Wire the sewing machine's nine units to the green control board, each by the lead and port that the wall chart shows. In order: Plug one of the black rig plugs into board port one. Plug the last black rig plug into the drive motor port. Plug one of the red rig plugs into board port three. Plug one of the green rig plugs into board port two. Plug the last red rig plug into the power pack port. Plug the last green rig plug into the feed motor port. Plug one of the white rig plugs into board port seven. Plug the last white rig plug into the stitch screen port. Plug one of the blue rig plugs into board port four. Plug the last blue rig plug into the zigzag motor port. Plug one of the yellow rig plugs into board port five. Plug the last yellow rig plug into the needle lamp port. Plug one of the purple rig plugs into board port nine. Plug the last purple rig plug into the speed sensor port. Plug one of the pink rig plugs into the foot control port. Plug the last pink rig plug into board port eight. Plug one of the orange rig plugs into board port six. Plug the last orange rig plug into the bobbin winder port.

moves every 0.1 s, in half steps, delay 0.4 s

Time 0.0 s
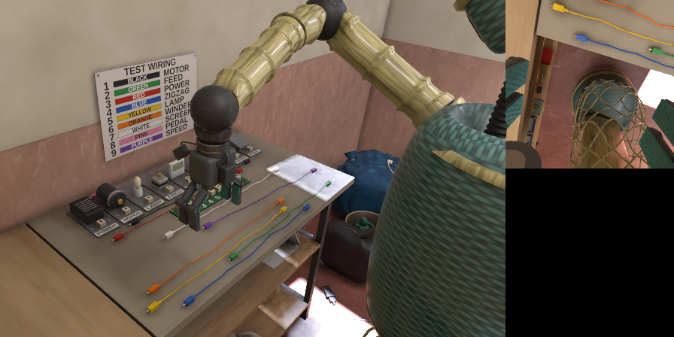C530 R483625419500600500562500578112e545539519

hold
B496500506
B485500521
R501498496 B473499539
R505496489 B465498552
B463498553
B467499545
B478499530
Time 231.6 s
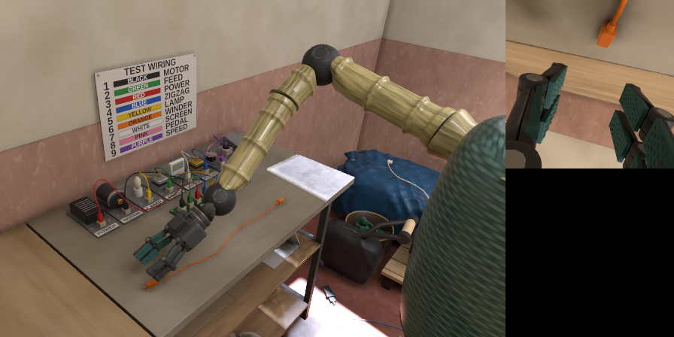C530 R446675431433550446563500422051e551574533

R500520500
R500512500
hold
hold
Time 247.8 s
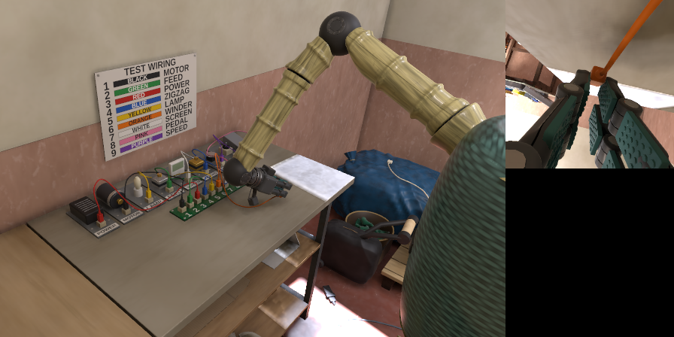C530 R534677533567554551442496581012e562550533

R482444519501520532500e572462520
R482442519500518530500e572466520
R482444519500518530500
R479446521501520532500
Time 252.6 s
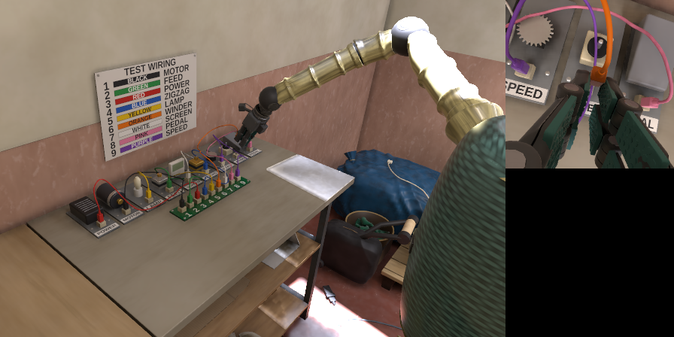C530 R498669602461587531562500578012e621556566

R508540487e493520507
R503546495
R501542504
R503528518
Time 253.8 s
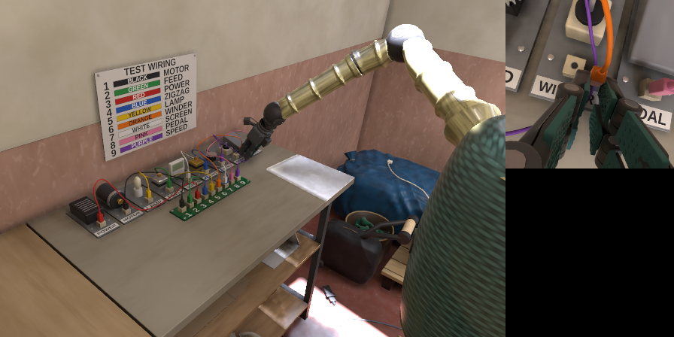C530 R503684607460586532562500578012e620561568

R476500473e477496493
R485502480
R492502489
R497502494
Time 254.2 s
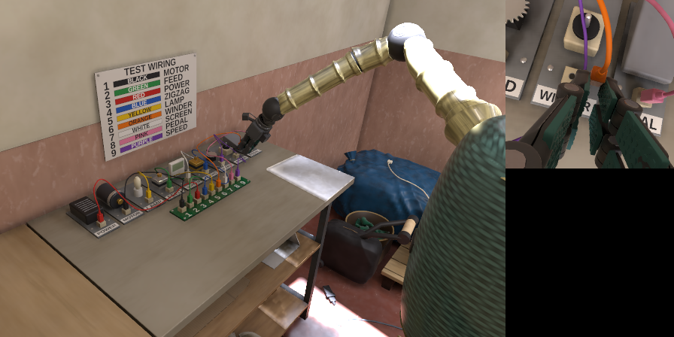C530 R501680607460586532562500578012e620560568

hold
hold
hold
R500504500
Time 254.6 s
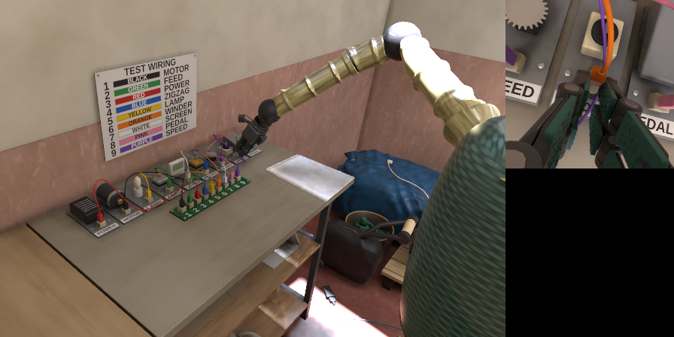C530 R498680603460586532562499578012e616560566

R500510498
R500512498
R500510498
R500512500
R500516500
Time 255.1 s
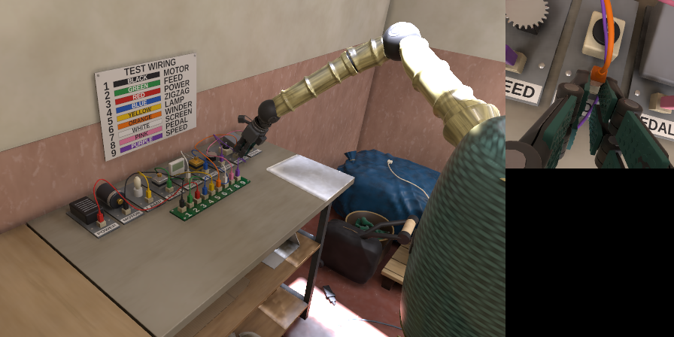C530 R498681602460586532562500578012e616560566

R500518500
R500520500498502498500
R500524500
R500526500
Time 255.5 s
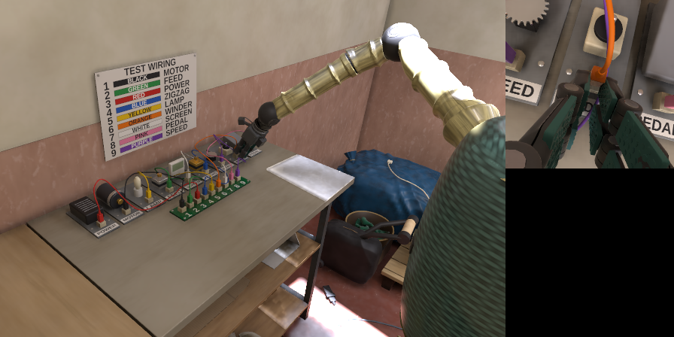C530 R498683602460586532562500578012e615561567

hold
hold
R500508500498500498500
R500498498500500500500
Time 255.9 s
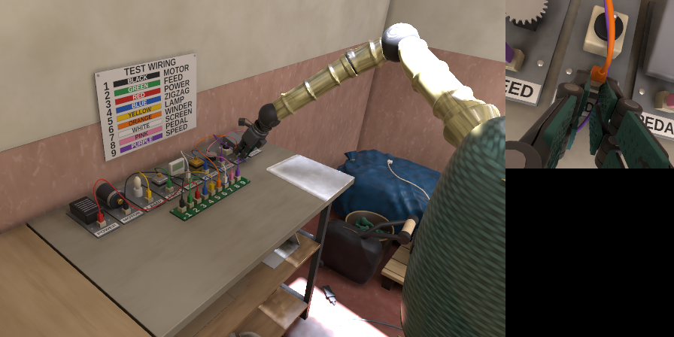C530 R498684602459585533563500578012e614561567

R500496498
hold
hold
R500496498500500500510
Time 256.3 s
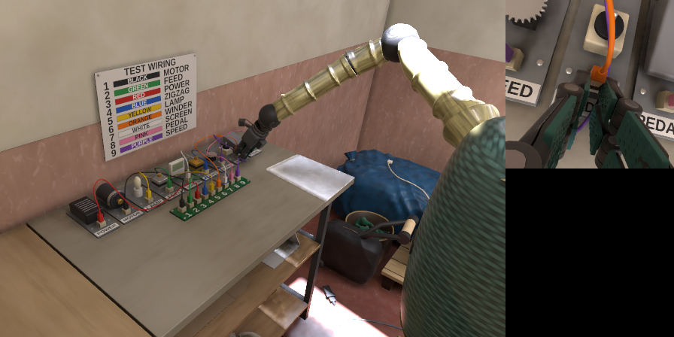C530 R498684602459585533563500578012e615561567

R500496498500500502509
hold
hold
R503490495
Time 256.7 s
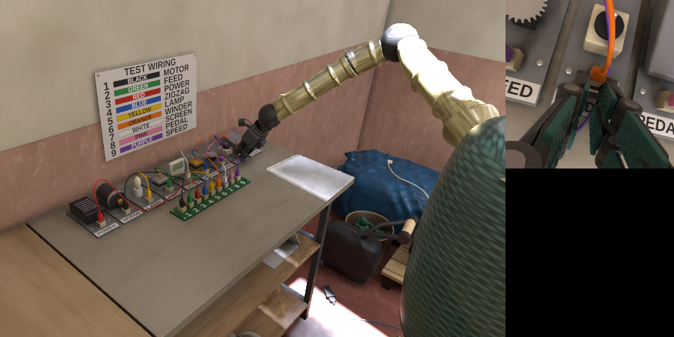C530 R498684602459585533563500578012e614561567

R511472490e522488501
R520448485e540476500
R529428476e554462496
R534418469500500498507e562458493
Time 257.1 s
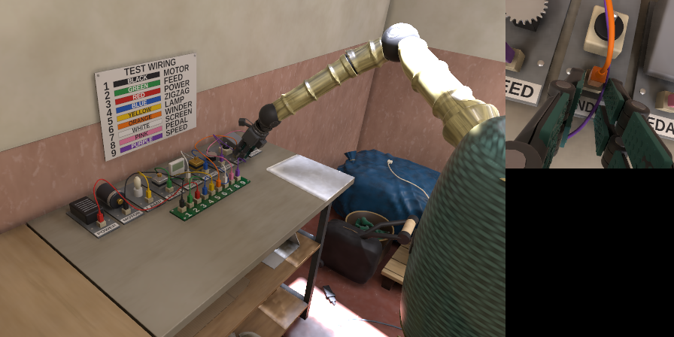C530 R498684602459585533563500578022e615561567

R538418468e566462493
R540420468500500500513e568466492
R542420466e569466490
R541422464500500498505e567470488
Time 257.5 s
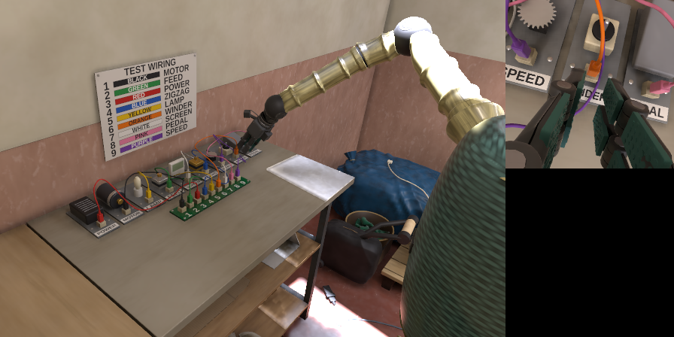C530 R502674599458585533563501578021e623556566

R539420464e567472486
R536426469500500498504e563476487
R535434473e557482488
R527450478
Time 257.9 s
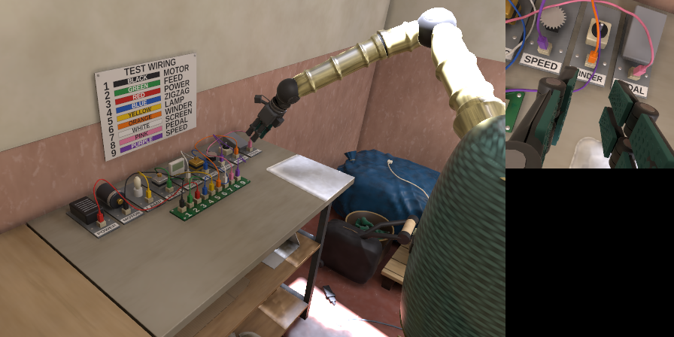C530 R512654591458585533563500578037e638548565

R516468486
R507484491
hold
hold
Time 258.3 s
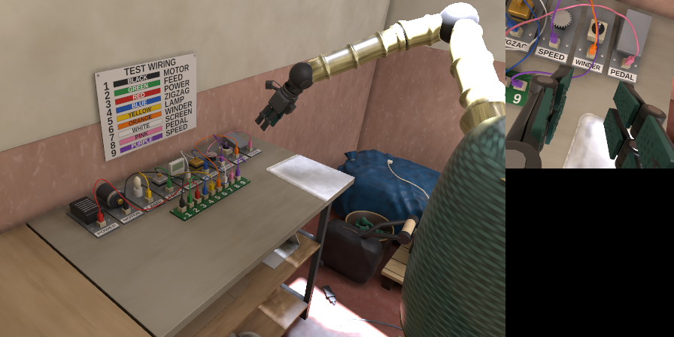C530 R520639585459585533563500578044e652543563

hold
hold
hold
hold
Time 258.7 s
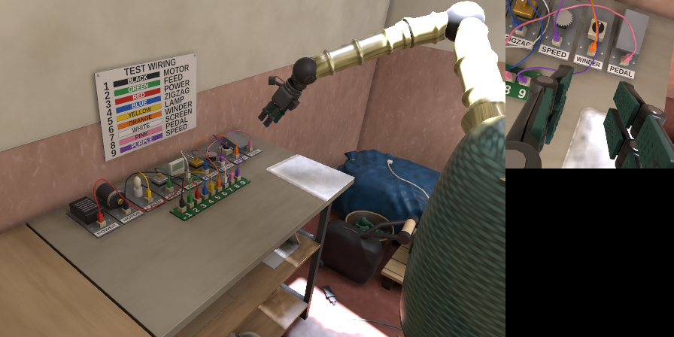C530 R521636583459585533563500578044e656542561

hold
hold
hold
hold
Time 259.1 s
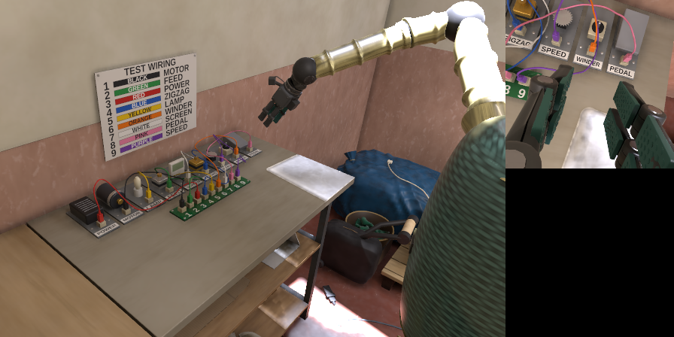C530 R521636584459585533563500578044e656542561

hold
hold
hold
hold
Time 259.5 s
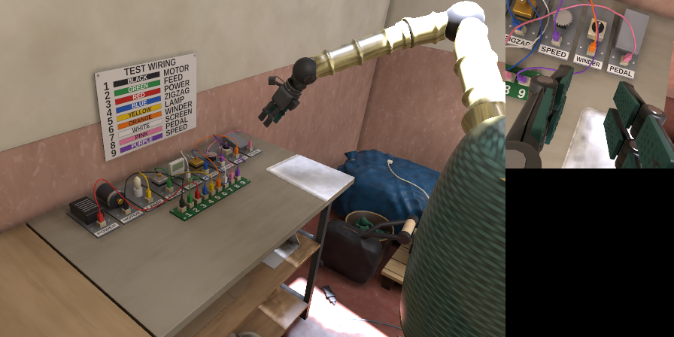C530 R521636584459585533563500578044e656542561

done
